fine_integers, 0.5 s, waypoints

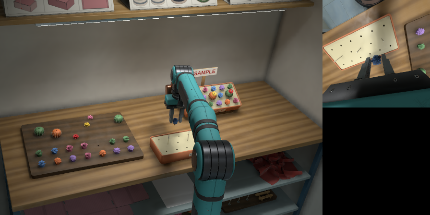R 694 -59 156, 0 1 -100, -1 100 1, 31. Base. Camera -756 440 1190, 81 -24 -54, -22 -97 10
69425,-5945,15597,140,-31406,-95,3095,0,0,0

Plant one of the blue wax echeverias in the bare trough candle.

68726,-17192,11507,143,-31393,34,2872,-8,0,0
